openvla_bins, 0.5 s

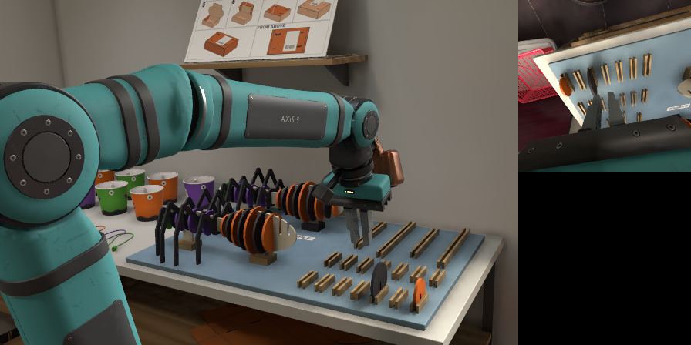R 184 115 989, 18 88 43, -84 -8 53, 13. Camera 475, -6 -97 -22

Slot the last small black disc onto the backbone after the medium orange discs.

135 142 125 128 128 128 30
